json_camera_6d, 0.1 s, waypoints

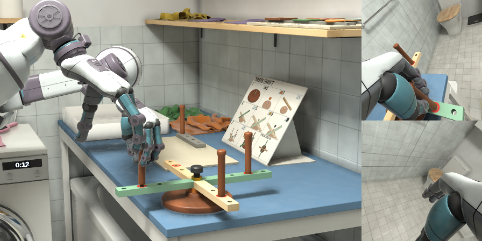R -140 35 1193, 1 98 19, 87 8 -49, 119, tips 21 -14 152, 30 130 154, 6 130 155. L -105 100 1603, 2 98 18, -86 -8 50, 8, tips 21 -44 152, 34 -72 154, 9 -72 154. Camera 547, -1 -98 -19
{"right": {"position": [-0.140, 0.035, 1.193], "rotation": [0.498, -0.173, 0.850, 0.867, 0.083, -0.491], "gripper": 0.119, "thumb": [0.021, -0.014, 0.152], "index": [0.030, 0.130, 0.154], "middle": [0.006, 0.130, 0.155]}, "left": {"position": [-0.105, 0.100, 1.603], "rotation": [-0.506, 0.166, -0.846, -0.862, -0.078, 0.500], "gripper": 0.008, "thumb": [0.021, -0.044, 0.152], "index": [0.034, -0.072, 0.154], "middle": [0.009, -0.072, 0.154]}}

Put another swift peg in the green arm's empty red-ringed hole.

{"right": {"position": [-0.140, 0.035, 1.193], "rotation": [0.492, -0.178, 0.852, 0.871, 0.086, -0.484], "gripper": 0.119, "thumb": [0.021, -0.014, 0.152], "index": [0.030, 0.130, 0.154], "middle": [0.006, 0.130, 0.155]}, "left": {"position": [-0.106, 0.106, 1.604], "rotation": [-0.506, 0.166, -0.846, -0.862, -0.078, 0.500], "gripper": 0.000, "thumb": [0.023, -0.058, 0.148], "index": [0.032, -0.063, 0.151], "middle": [0.009, -0.066, 0.152]}}
